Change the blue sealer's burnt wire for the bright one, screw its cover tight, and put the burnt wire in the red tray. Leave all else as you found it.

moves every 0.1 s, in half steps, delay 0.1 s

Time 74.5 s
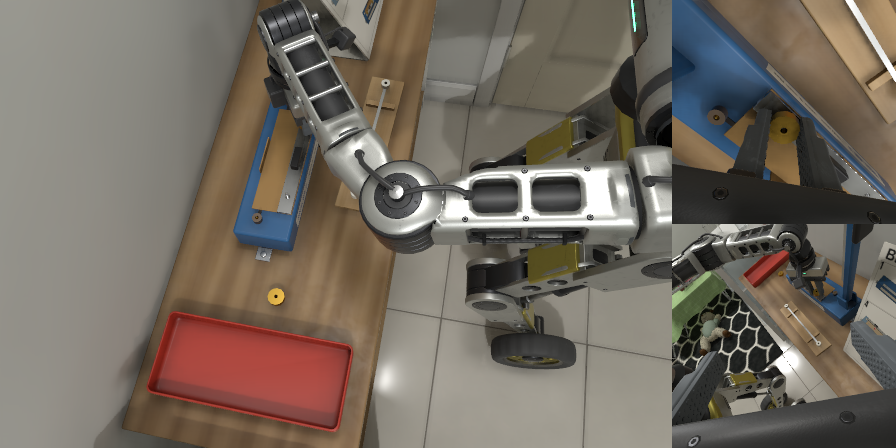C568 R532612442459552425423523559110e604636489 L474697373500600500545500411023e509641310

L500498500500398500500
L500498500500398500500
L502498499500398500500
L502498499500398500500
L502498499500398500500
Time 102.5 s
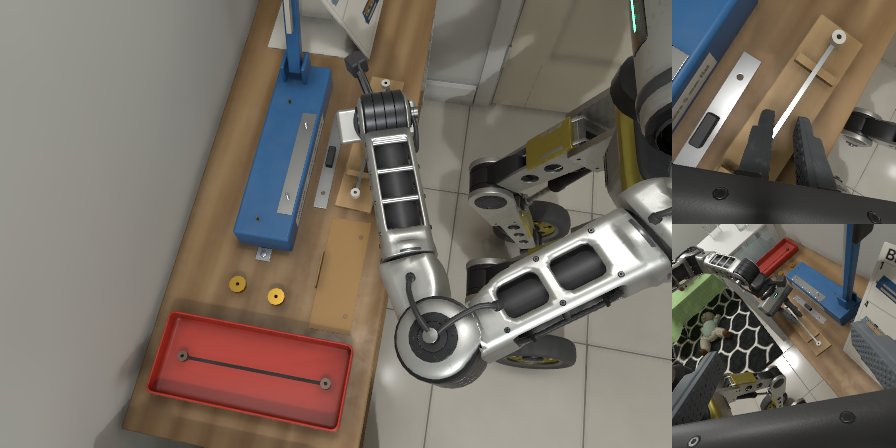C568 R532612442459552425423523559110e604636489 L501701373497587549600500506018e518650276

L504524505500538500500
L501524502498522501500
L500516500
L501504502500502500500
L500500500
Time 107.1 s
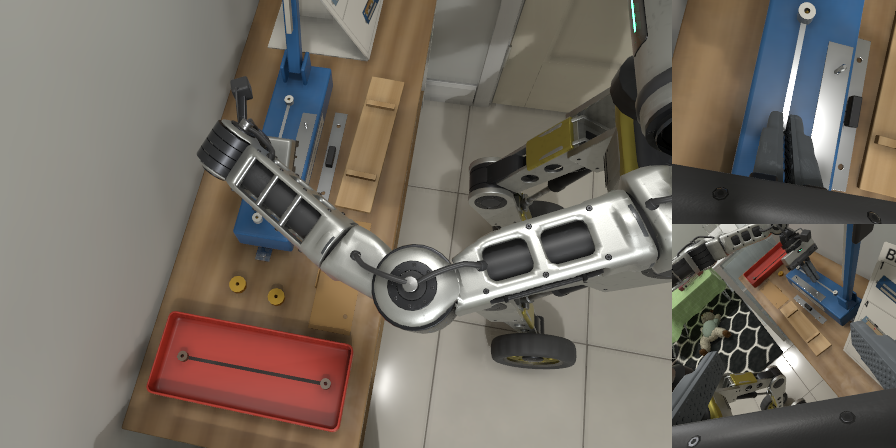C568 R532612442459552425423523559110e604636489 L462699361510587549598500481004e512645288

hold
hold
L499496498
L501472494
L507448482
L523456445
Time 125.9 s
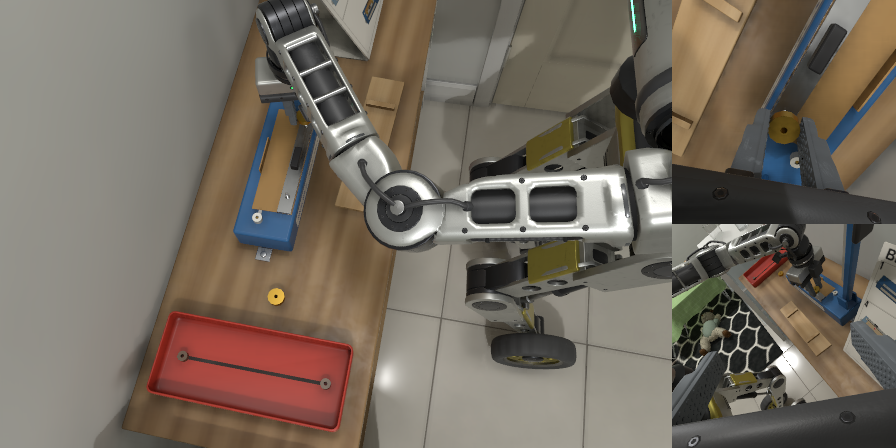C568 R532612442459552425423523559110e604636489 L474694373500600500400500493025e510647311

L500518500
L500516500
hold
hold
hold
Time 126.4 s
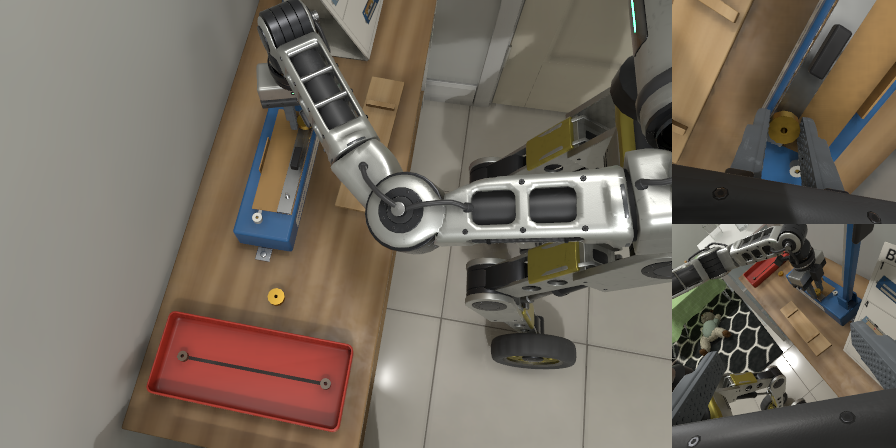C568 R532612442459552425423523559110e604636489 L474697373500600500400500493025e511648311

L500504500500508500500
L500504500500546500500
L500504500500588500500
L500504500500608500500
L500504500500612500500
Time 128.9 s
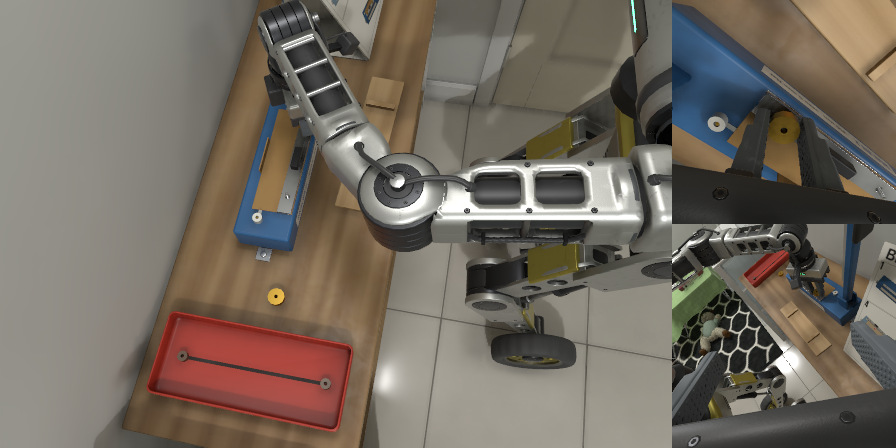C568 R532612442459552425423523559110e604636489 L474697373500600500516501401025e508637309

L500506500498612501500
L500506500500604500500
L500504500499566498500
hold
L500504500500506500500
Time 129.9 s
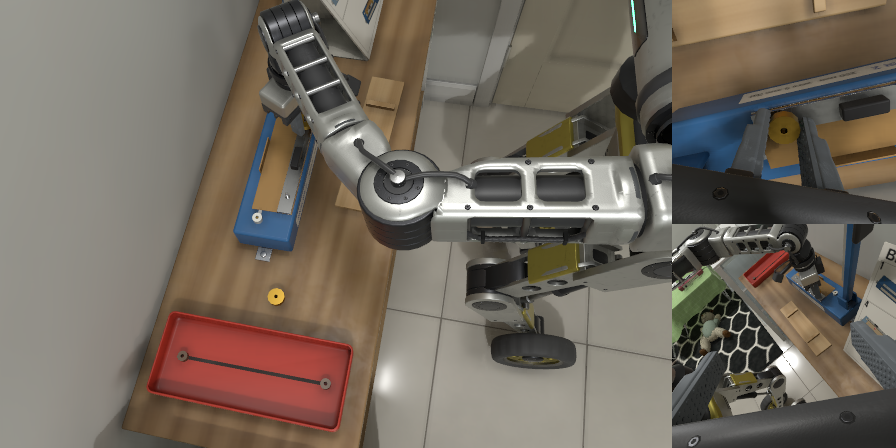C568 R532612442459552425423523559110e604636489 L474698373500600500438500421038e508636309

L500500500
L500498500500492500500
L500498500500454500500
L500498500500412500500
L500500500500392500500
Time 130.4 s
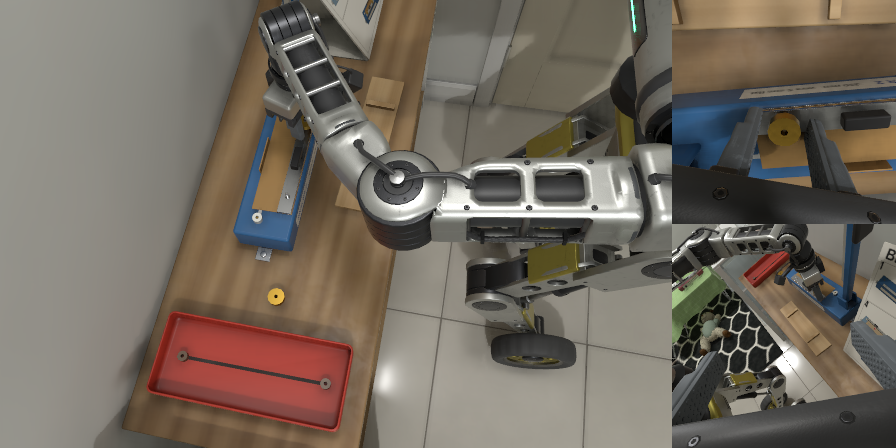C568 R532612442459552425423523559110e604636489 L474698373500600500459500409038e508636309

L500500500500390500500
L500500500500390500500
L500500500502390499500
L500500500502390499500e501514502
L500500500500388500500
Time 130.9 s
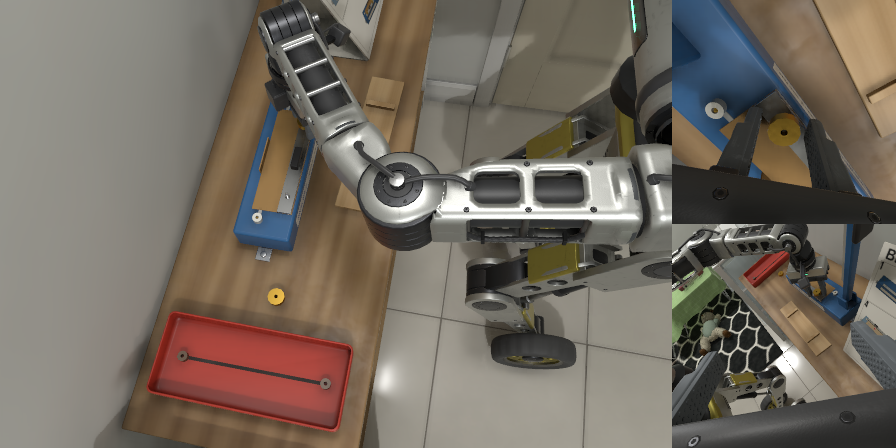C568 R532612442459552425423523559110e604636489 L474698373500600500558500419038e508637310

L500500500500388500500
L500500500500390500500
L500502500500390500500
L500500500500390500500
L500500500500390500500
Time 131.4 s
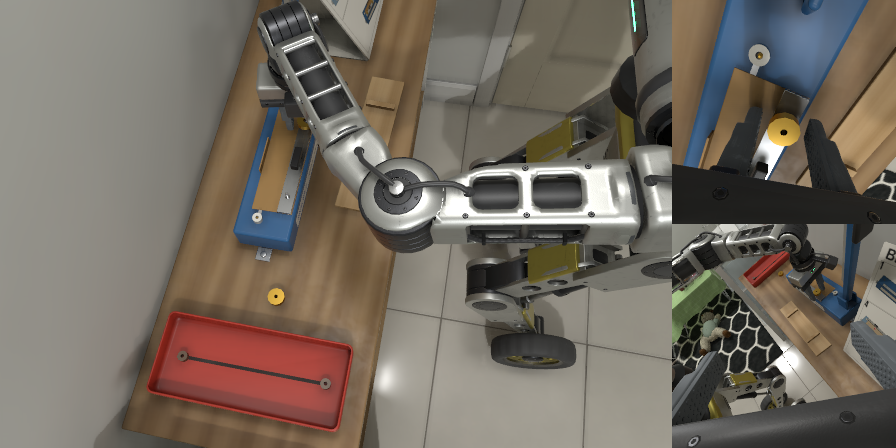C568 R532612442459552425423523559110e604636489 L474698373500600500600500510038e509639310

L500500500500390500500
L500500500500388500500
L500500500500388500500
L500500500500390500500
L500500500500390500500
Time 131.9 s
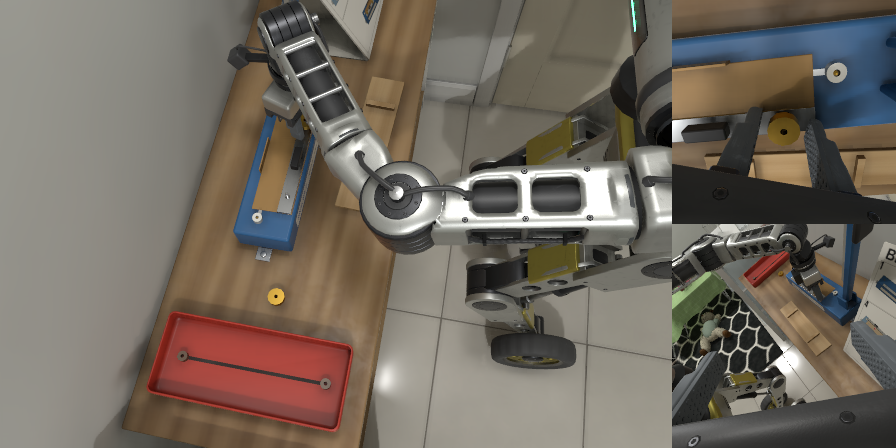C568 R532612442459552425423523559110e604636489 L474698373500600500541500591038e509641310

L500500500500390500500
L500500500500390500500
L500500500500390500500
L501500502500390500500
L500500500500390500500e505518504
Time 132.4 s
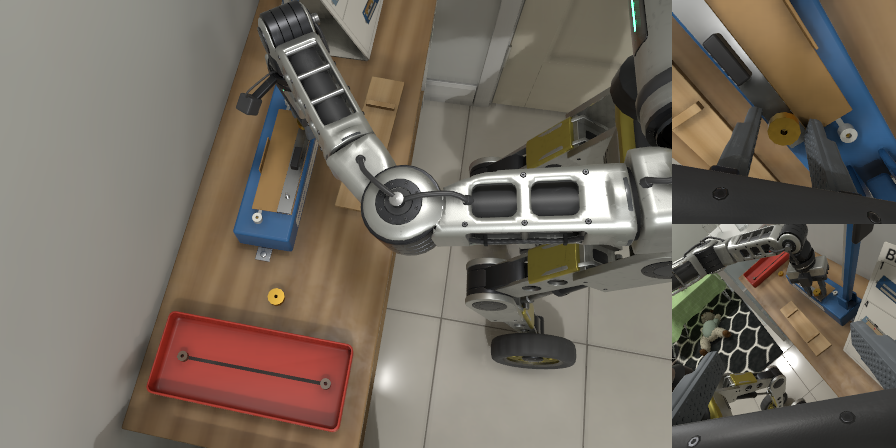C568 R532612442459552425423523559110e604636489 L474698373500600500442499581038e509643310

L500500500500388500500
L500500500500388500500
L500498500500398500500
L500500500500436500500
hold
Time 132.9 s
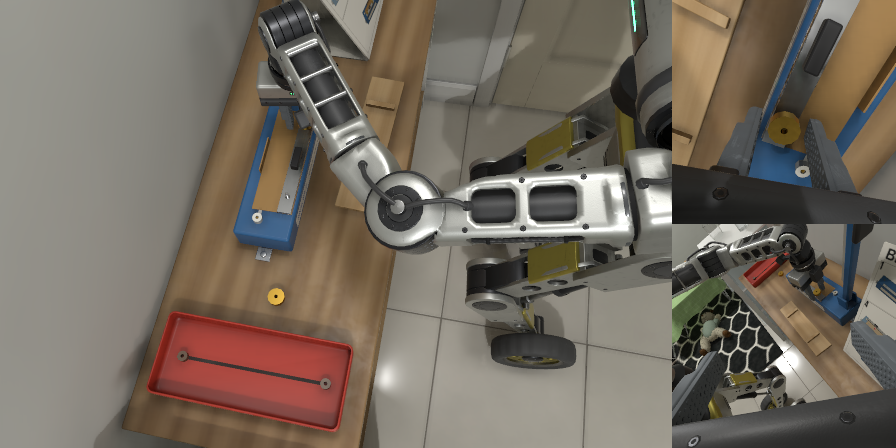C568 R532612442459552425423523559110e604636489 L474697373499600500400499497038e511647311

hold
hold
L500500500500500500481
hold
hold
hold
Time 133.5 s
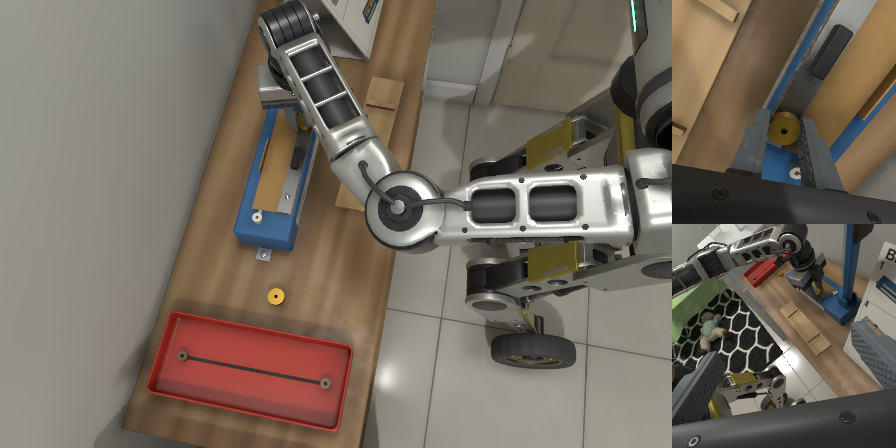C568 R532612442459552425423523559110e604636489 L474698373499600500400499493025e511647311

L500500500500526500500
L500500500500570500493
L500500500500600500504
L500500500500608500500
L500500500500610500500
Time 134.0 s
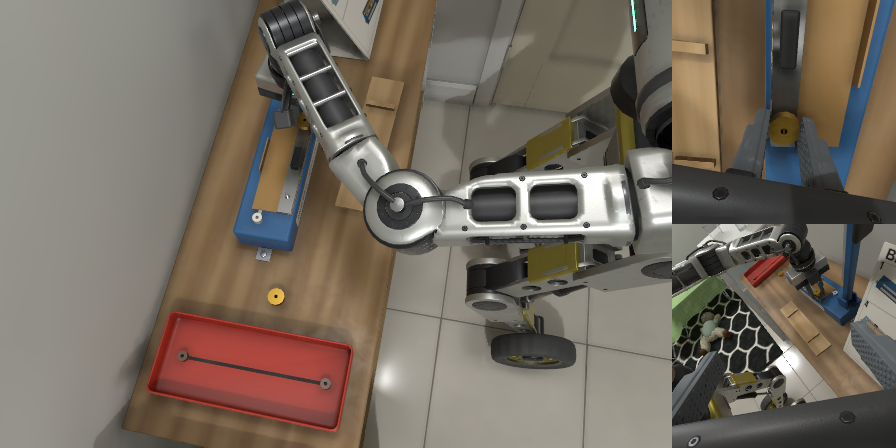C568 R532612442459552425423523559110e604636489 L474698373499600500411499546025e510646310

L500500500500610500500
L500500500500612500500
L500500500498612501500
L500500500498610501500
L500500500500610500500
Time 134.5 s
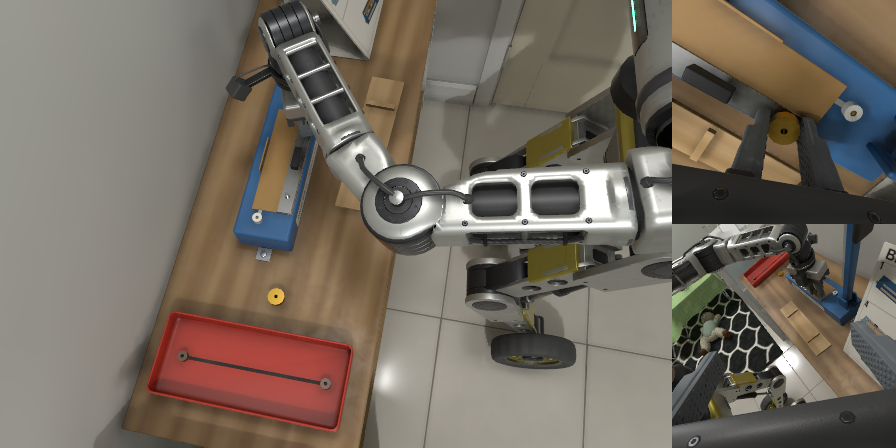C568 R532612442459552425423523559110e604636489 L474698373499600500496500600025e509643310

L500500500500610500500
L500500500500610500500
L500500500498612501500
L500500500498612501500
L500500500498610501500
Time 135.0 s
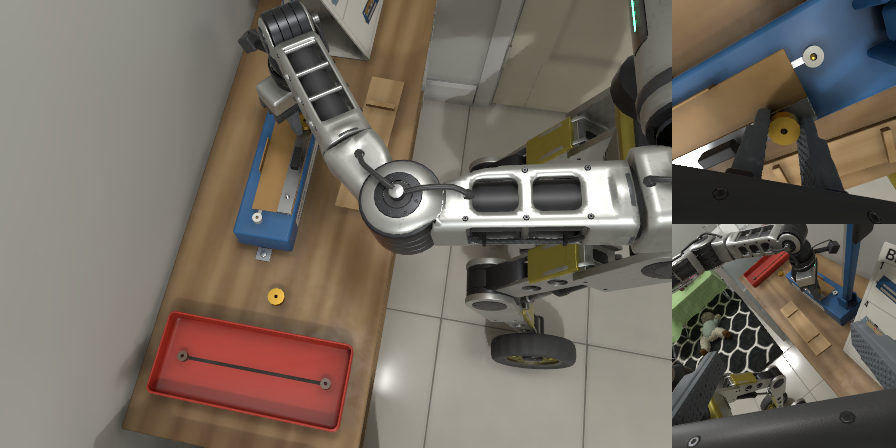C568 R532612442459552425423523559110e604636489 L474698373500600500584500554025e509640309

L500500500500610500500
L500500500500610500500
L500500500498610501500
L500502500498612501500
L501502502500612500500
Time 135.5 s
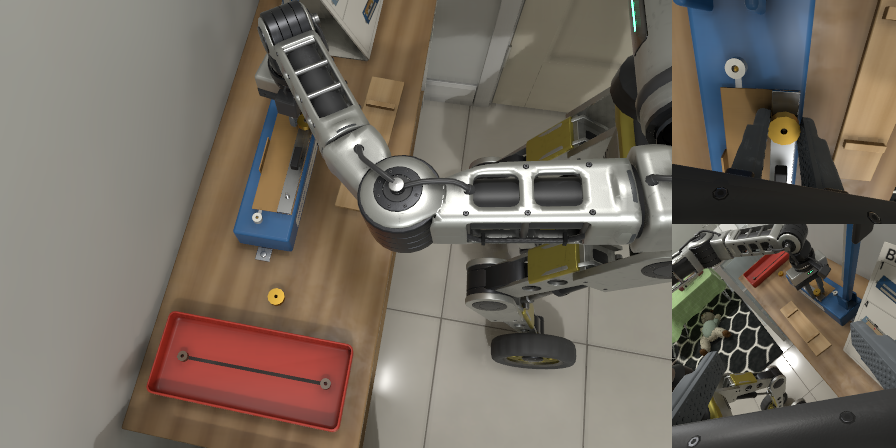C568 R532612442459552425423523559110e604636489 L474698373500600500589500454025e508638309

L500502500500610500500
L500502500500610500500
L500502500500612500500
L500502500500612500500
L500502500498610501500
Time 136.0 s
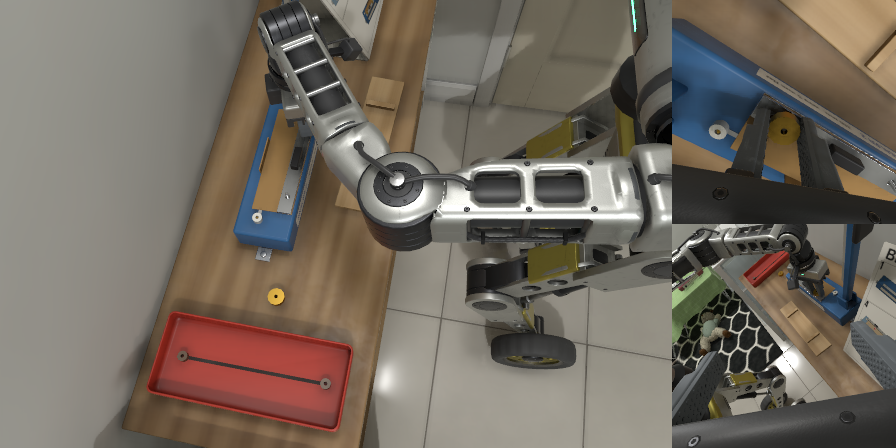C568 R532612442459552425423523559110e604636489 L474698373500600500504500400025e508636309

L500502500498610501500
L500502500500586500500
L500502500500542500500
hold
hold
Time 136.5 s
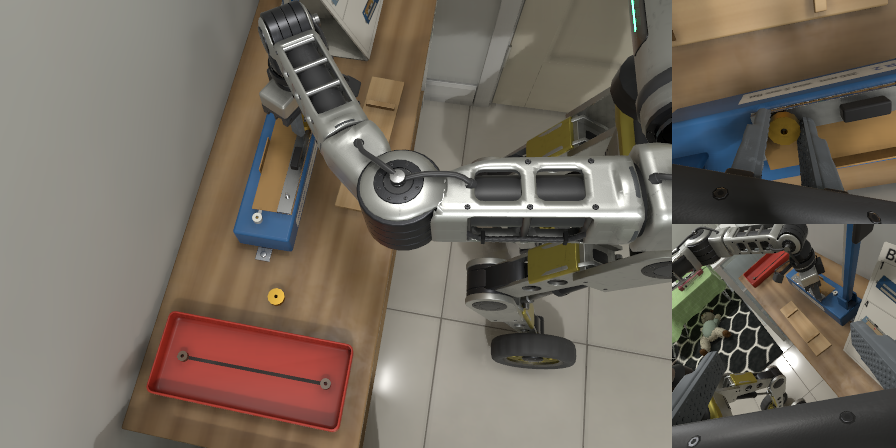C568 R532612442459552425423523559110e604636489 L474698373500600500438500421025e508635309

L500502500500498500514
L500502500500498500513
hold
L500498500
L500498500500492500500
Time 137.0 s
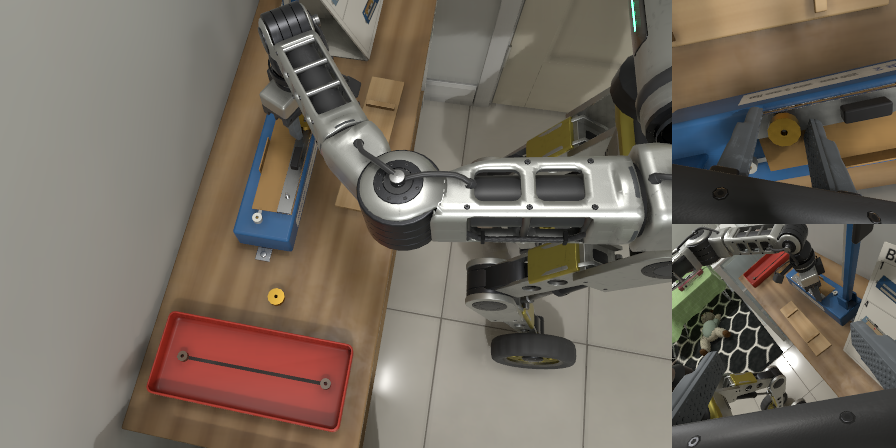C568 R532612442459552425423523559110e604636489 L474698373500600500439500421038e508636309

L500498500500454500500
L500500500500412500500
L500500500500394500500
L500500500500390500500e501512502
L500500500500388500500
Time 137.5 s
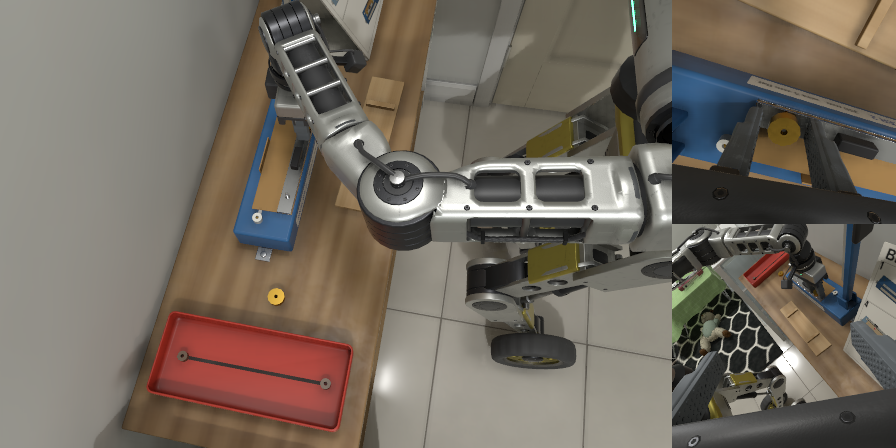C568 R532612442459552425423523559110e604636489 L474698373499600500499500400038e508636309

L500500500502390499500
L500500500502390499500
L500500500500388500500
L500500500500390500500
L500500500500390500500
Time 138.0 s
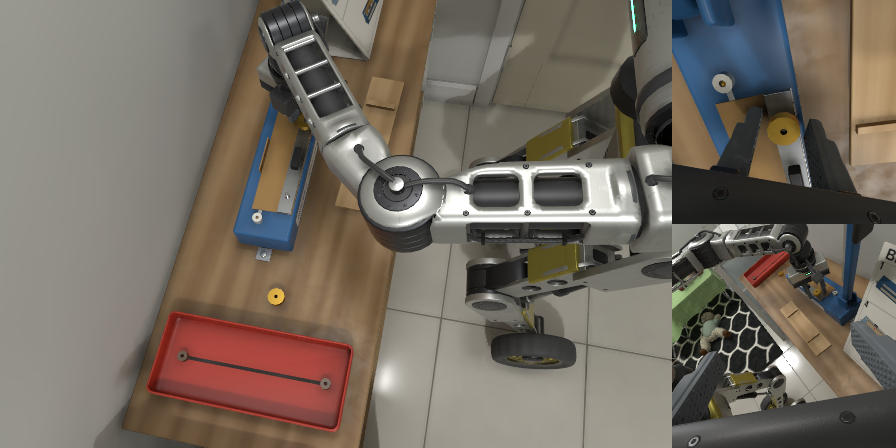C568 R532612442459552425423523559110e604636489 L474698373500600500586500450038e508638310

L500500500500390500500
L500500500500390500500
L500500500500388500500
L500500500500388500500
L500500500500390500500
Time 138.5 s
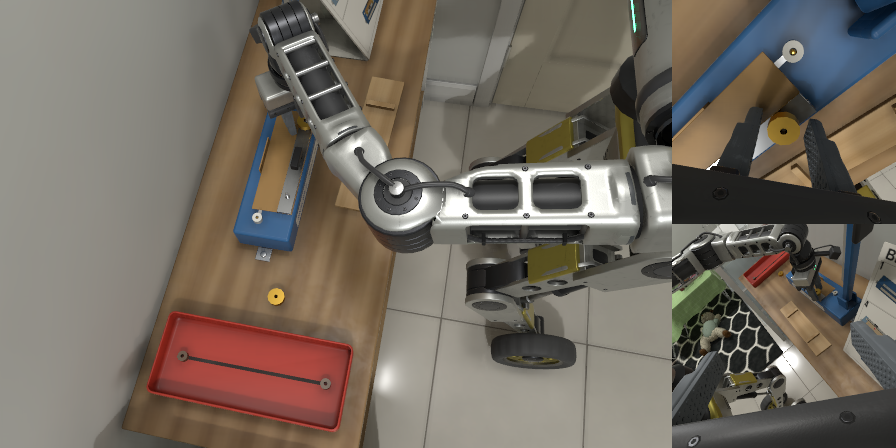C568 R532612442459552425423523559110e604636489 L474698373500600500587500550038e509640310

L500500500500390500500
L500500500500390500500
L500500500500390500500
L500500500500390500500e504516502
L500500500500390500500
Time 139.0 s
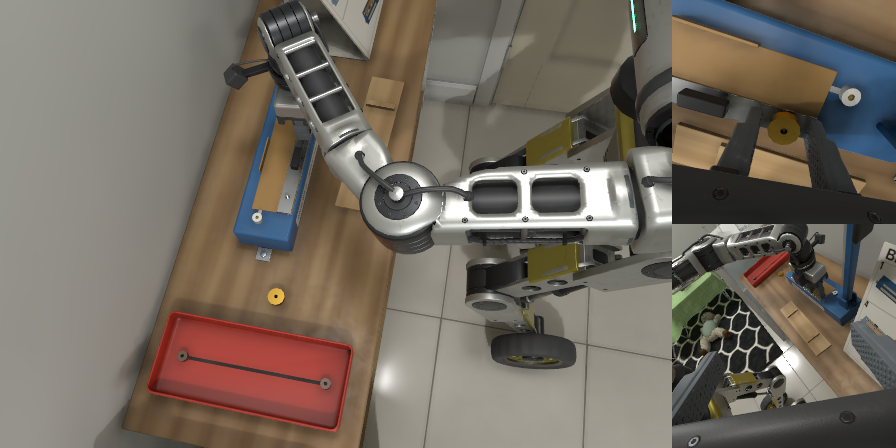C568 R532612442459552425423523559110e604636489 L474698373500600500501500600038e509642310

L500500500500390500500
L500500500500388500500
L500500500500388500500
L501500502500390500500
L500500500500390500500
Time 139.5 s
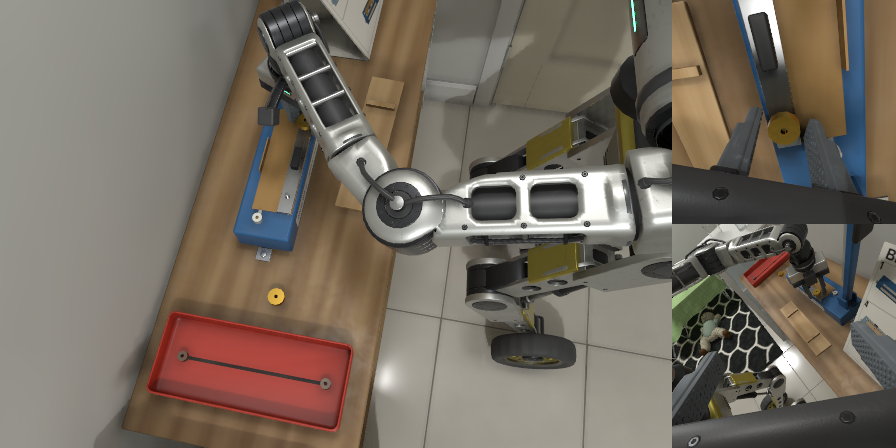C568 R532613442459552425423523559110e604636489 L474698373500600500414500550038e510645310

L500500500500398500500
L500500500500436500500
hold
L500500500500496500500
hold
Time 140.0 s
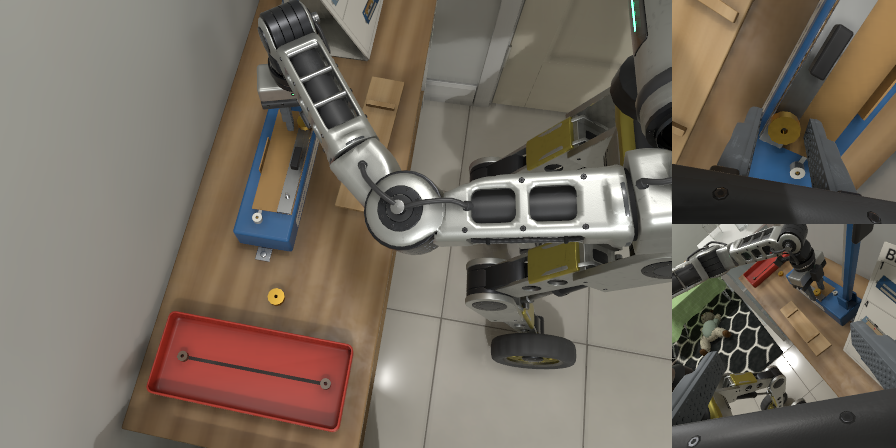C568 R532612442459552425423523559110e604636489 L474698373500600500400500493038e511647311

hold
L500500500500502500482
hold
hold
hold
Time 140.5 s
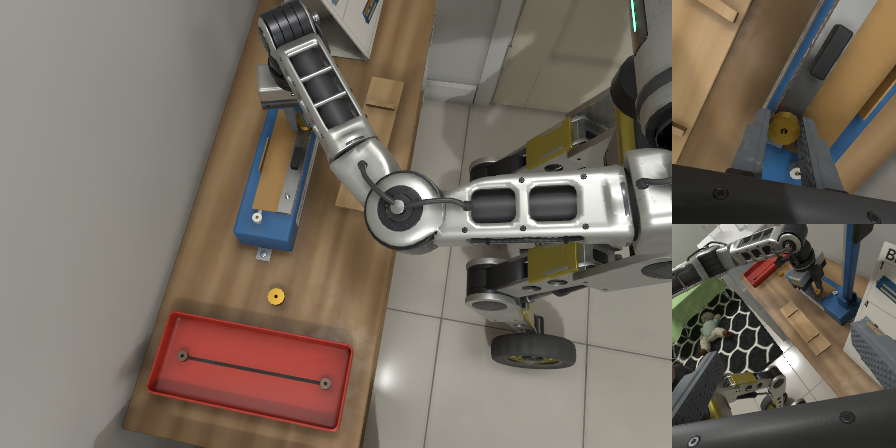C568 R532612442459552425423523559110e604636489 L474698373499600500400500493025e511647311

L500500500500508500500
L500500500500546500493
L500500500500588500504
L500500500500606500500
L500500500500610500500
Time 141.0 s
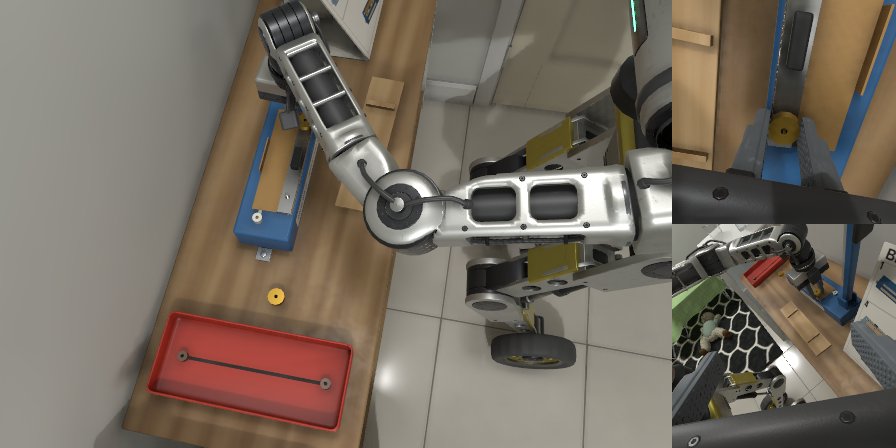C568 R532612442459552425423523559110e604636489 L474698373500600500407500537025e510646310

L500500500500610500500
L500500500498610501500
L500500500498610501500
L500500500500612500500
L500500500500612500500
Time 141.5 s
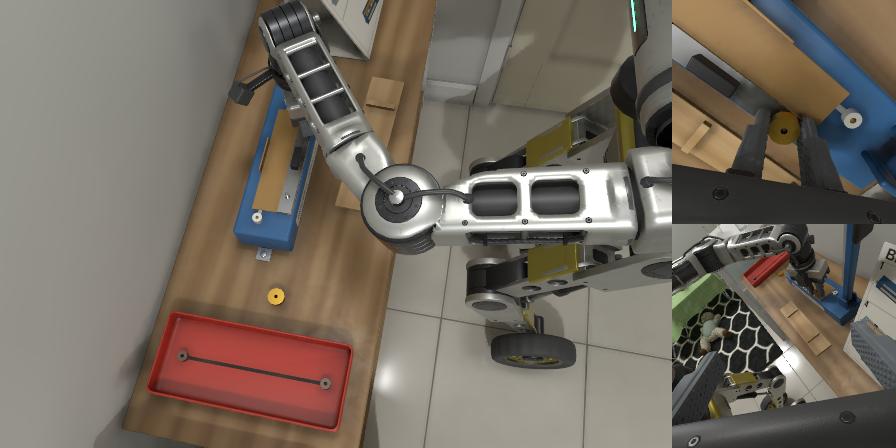C568 R532612442459552425423523559110e604636489 L474698373500600500496500600025e509642310

L500500500500610500500
L500500500500610500500
L500500500500610500500
L500500500498610501500
L500500500498612501500
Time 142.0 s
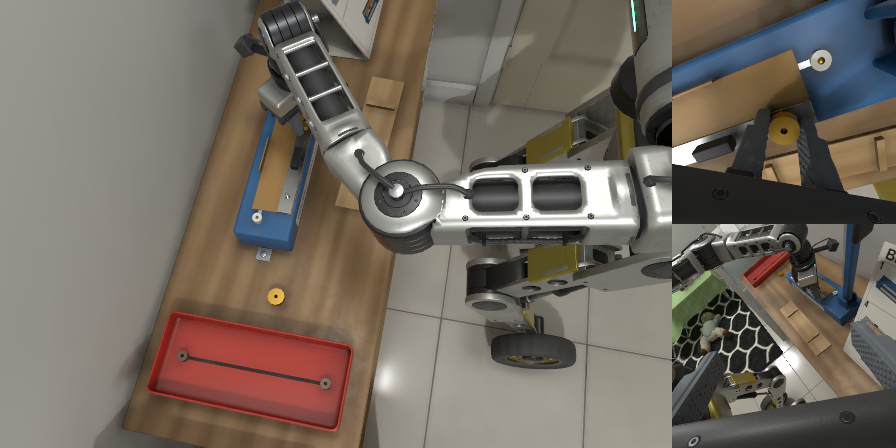C568 R532612442459552425423523559110e604636489 L474698373500600500578500563025e509640309

L500500500500612500500
L500500500500610500500
L500500500500610500500
L500500500500612500500
L500500500500612500500
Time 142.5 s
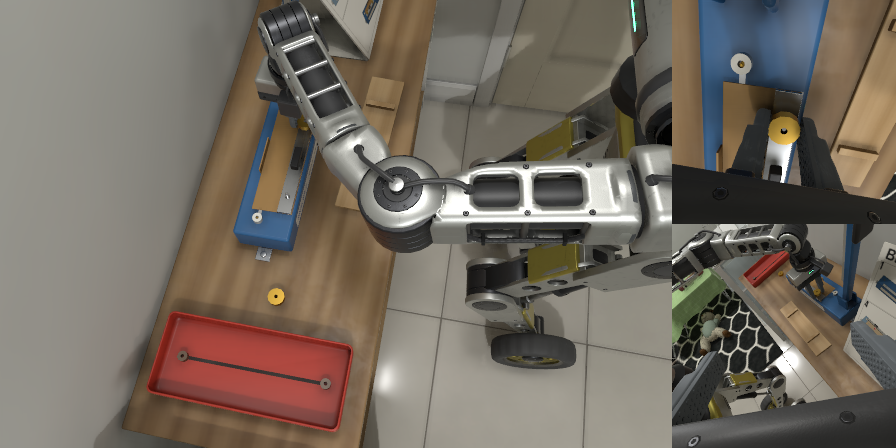C568 R532612442459552425423523559110e604636489 L474698373500600500593500464025e508638309

L500500500498610501500
L500500500498610501500
L500500500500610500500
L500500500500610500500
L500500500500612500500
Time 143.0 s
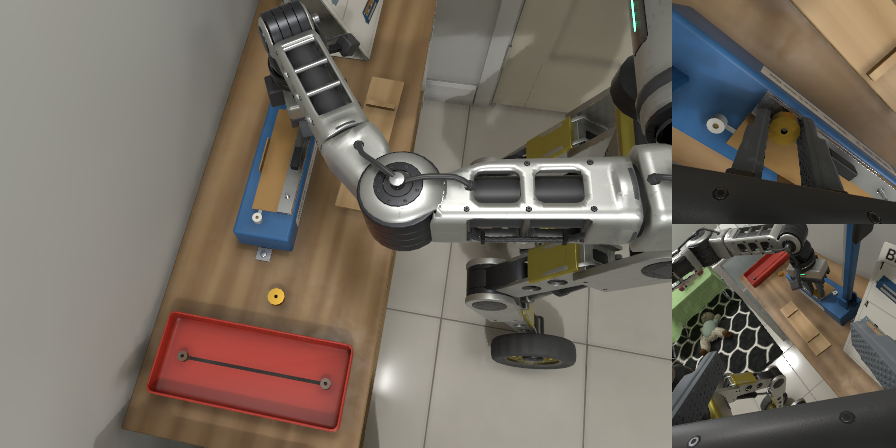C568 R532612442459552425423523559110e604636489 L474698373500600500515500401025e508636309

L500500500500612500500
L500500500500602500500
L500500500500564500500
hold
L500500500500504500500
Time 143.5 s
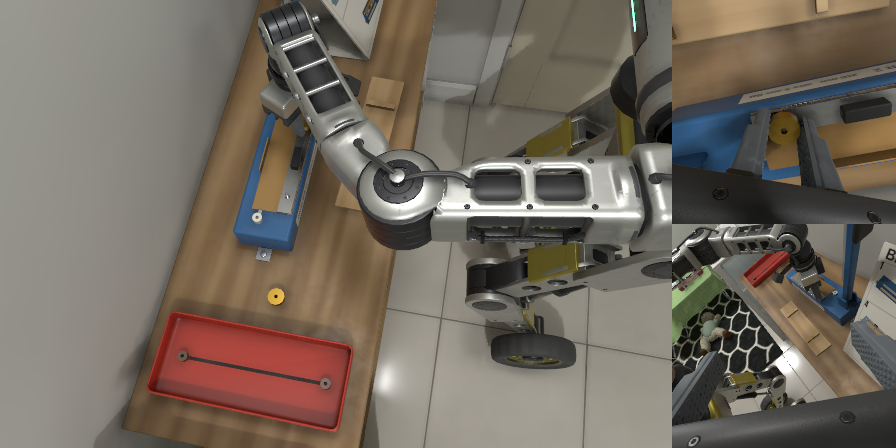C568 R532612442459552425423523559110e604636489 L474698373500600500439500421025e508635309

hold
hold
L500500500500500500515
L500500500500500500513
hold
hold
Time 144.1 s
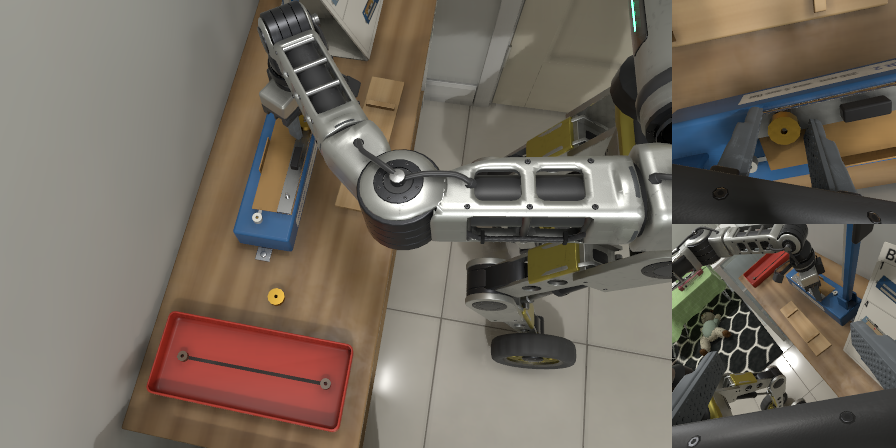C568 R532612442459552425423523559110e604636489 L474698373500600500438500421038e508635309

L500500500500492500500
L500500500500452500500
L500500500500412500500
L500500500500394500500
L500500500500390500500e501512502
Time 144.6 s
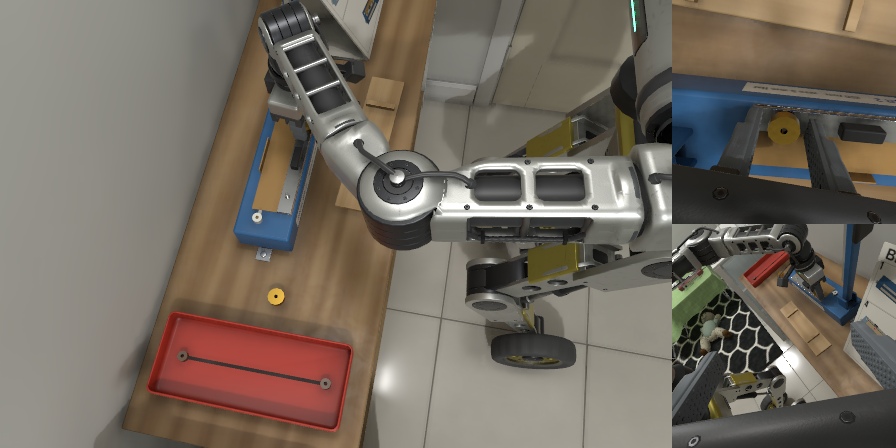C568 R532612442459552425423523559110e604636489 L474698373500600500479500402038e508636309

L500500500500388500500
L501502502500390500500
L500500500500390500500
L502500499502390499500
L500500500500390500500
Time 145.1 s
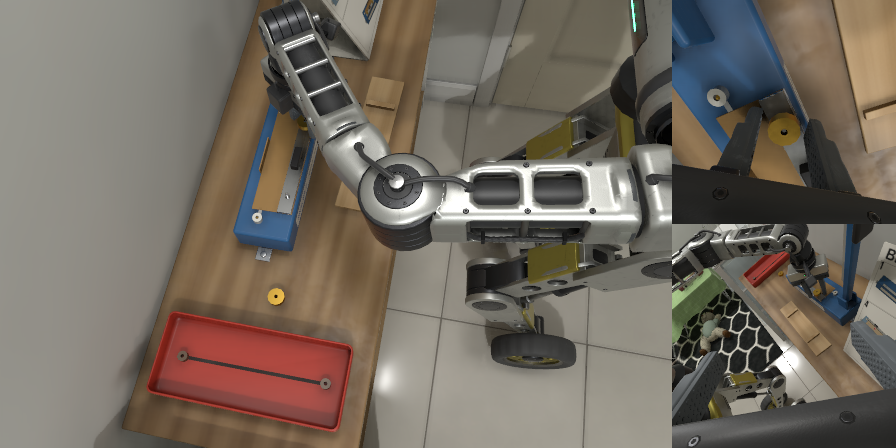C568 R532612442459552425423523559110e604636489 L474698373500600500574500433038e508638310

L500500500500388500500
L500500500501388502500
L500500500501390502500
L500500500500390500500
L500500500500390500500
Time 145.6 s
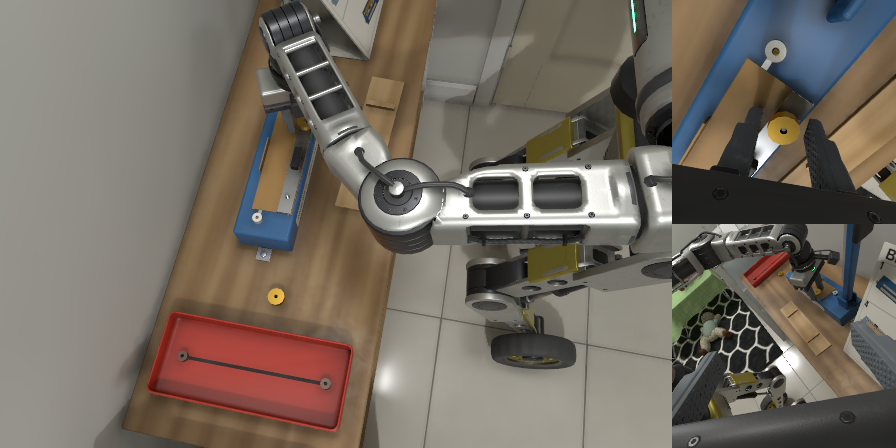C568 R532612441459552425423523559110e604636489 L474698373499600500595501530038e509639309

L500500500500390500500
L500500500502390499500
L500500500500388500500
L500500500500388500500
L500500500500390500500
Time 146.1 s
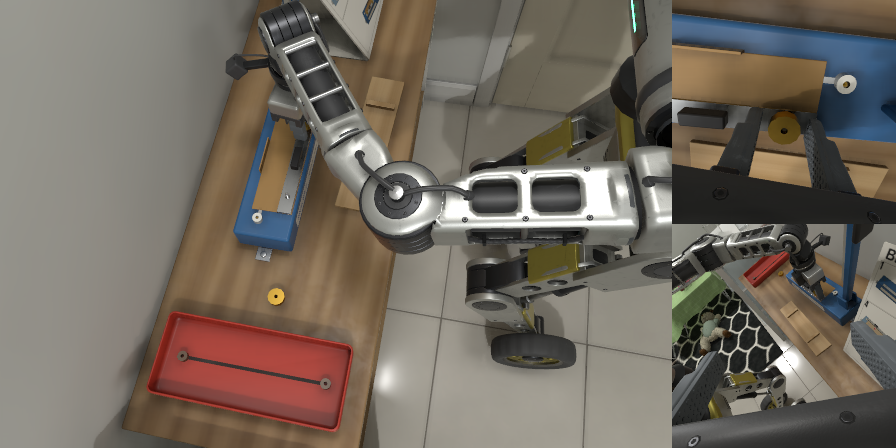C568 R532612442459552425423523559110e604636489 L474698373500600500521500598038e509641310

L500502500500390500500
L500500500500390500500e504516502
L500500500500390500500
L500500500500390500500
L500500500500396500500
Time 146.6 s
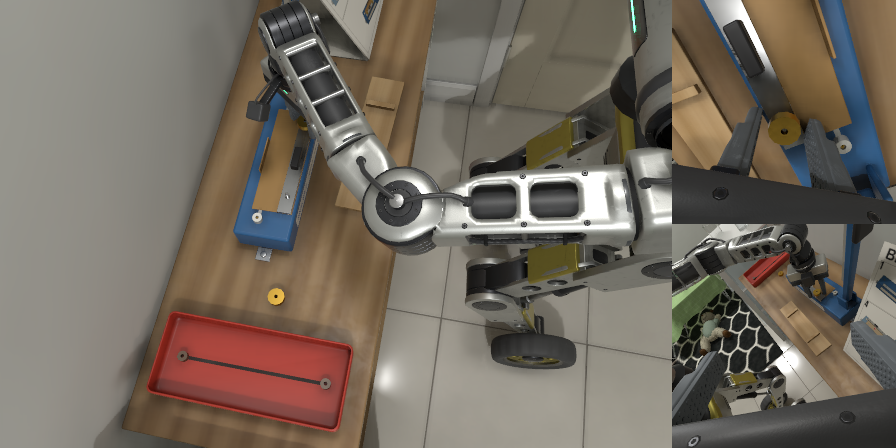C568 R532613442459552425423523559110e604636489 L474698373500600500426500567038e510644310

L500500500500436500500
L501500502500478500500
hold
L500500500
L500500500500500500482
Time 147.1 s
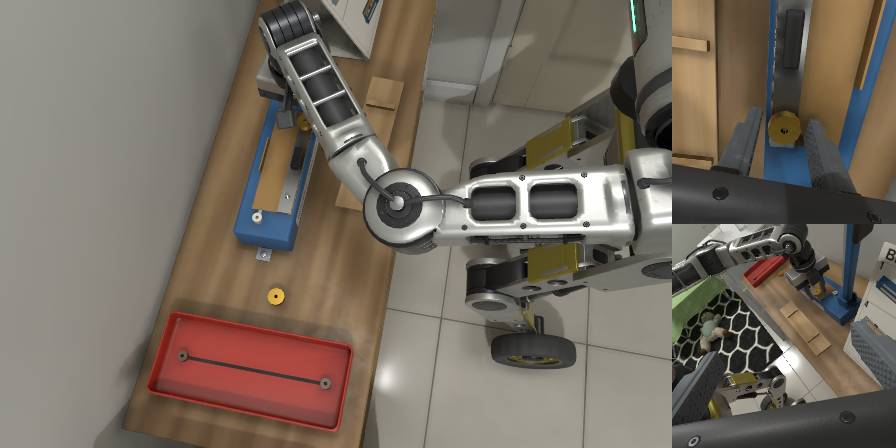C568 R532612442459552425423523559110e604636489 L474698373500600500406500534038e510646310

hold
hold
hold
L500500500500508500500
L500500500500548500493
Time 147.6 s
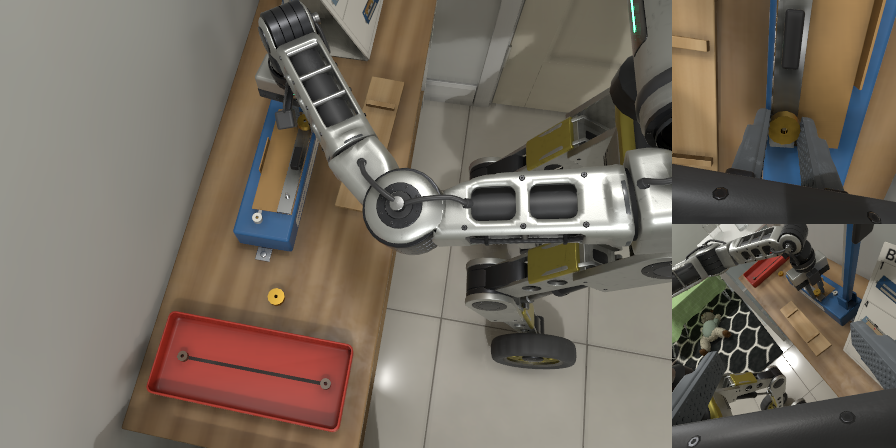C568 R532612442459552425423523559110e604636489 L474698373499600500406500534025e510646310

L500500500500588500504
L500500500500606500500
L500500500500610500500
L500500500500612500500
L500500500500612500500
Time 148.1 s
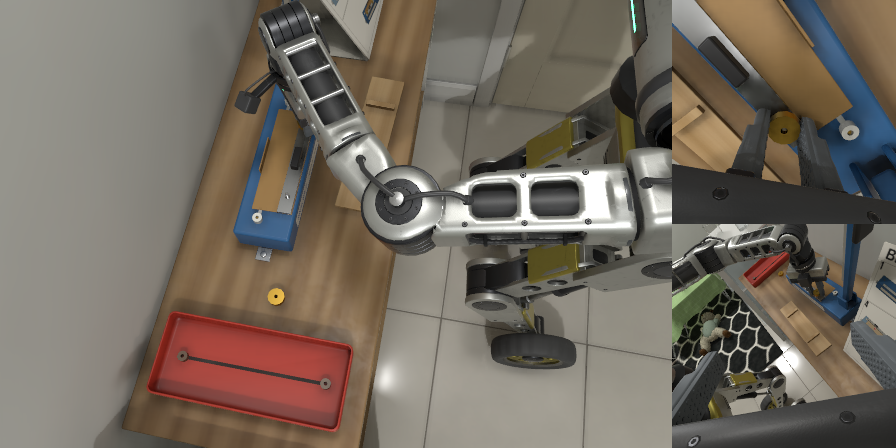C568 R532612442459552425423523559110e604636489 L474698373500600500465500594025e509643310

L500500500500610500500
L500500500498610501500
L500500500498610501500
L500500500500610500500
L500500500500612500500
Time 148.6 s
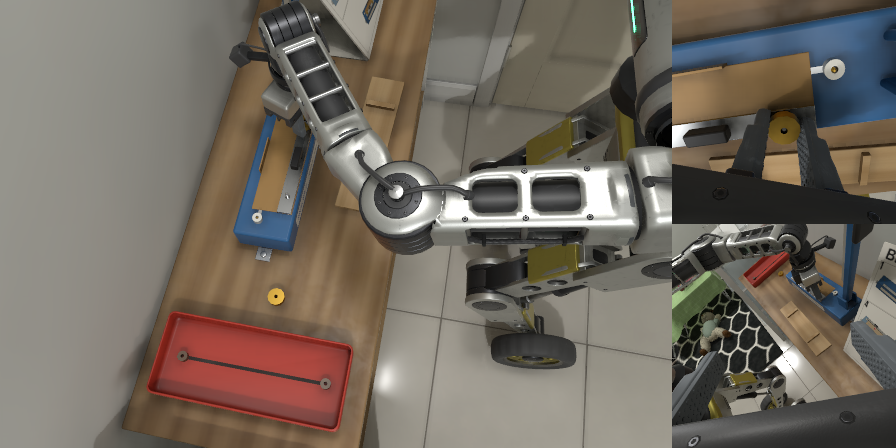C568 R532612442459552425423523559110e604636489 L474698373500600500563500577025e509641309

L500500500500612500500
L501500502500610500500
L501502502500610500500
L501502502500612500500
L501502502500612500500
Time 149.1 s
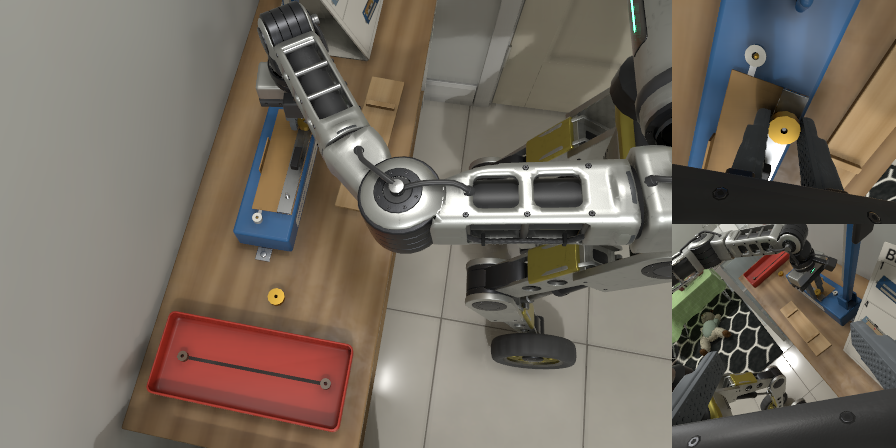C568 R532612441459552425423523559110e604636489 L474698373500600500599500484025e508639309

L501502502500610500500
L501502502500610500500
L501502502500612500500
L501502502500612500500
L501502502500610500500
